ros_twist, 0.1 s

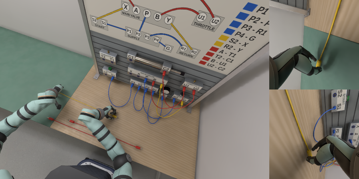R 524 -12 18, -2 -57 -82, 100 -5 1, 13, tips 13 21 104, 13 57 105, 5 37 62. L 538 407 18, 3 57 -82, -100 5 0, 13, tips 13 -21 105, 13 -57 105, 5 -36 62. Base. Camera 302 -142 809, 50 8 -86, 33 -94 11

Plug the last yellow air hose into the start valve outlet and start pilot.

right_twist: {linear: {x: -0.008, y: 0.004, z: -0.023}, angular: {x: 0.00, y: 0.00, z: 0.00}}
right_gripper: {position: 0.008}
right_thumb: {thumb_x: 0.000, thumb_y: 0.020, thumb_z: 0.000}
right_index: {index_x: 0.000, index_y: -0.020, index_z: 0.000}
right_middle: {middle_x: 0.000, middle_y: 0.000, middle_z: 0.000}
left_twist: {linear: {x: -0.001, y: -0.003, z: -0.016}, angular: {x: 0.00, y: 0.00, z: 0.00}}
left_gripper: {position: 0.007}
left_thumb: {thumb_x: 0.000, thumb_y: -0.020, thumb_z: 0.000}
left_index: {index_x: 0.000, index_y: 0.020, index_z: 0.000}
left_middle: {middle_x: 0.000, middle_y: 0.000, middle_z: 0.000}
cmd_vel: {linear: {x: 0.000, y: 0.000}, angular: {z: 0.00}}
